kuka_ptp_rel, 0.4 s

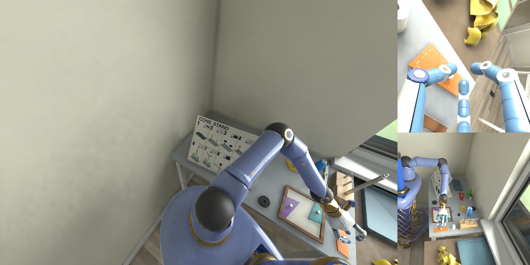R joints -100 -77 129 98 48 -3 86, -344 -455 57, -78 -17 -61, -52 73 46, 25, tips 0 -20 146, 18 10 146, -18 10 147. Torso joints 550. Base. Camera 1 103 822, 52 -40 -76, -62 -79 0

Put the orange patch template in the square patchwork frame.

PTP_REL {A1 3.32, A2 3.27, A3 4.92, A4 1.54, A5 -1.80, A6 -5.36, A7 0.07}
GRIP(24.6)
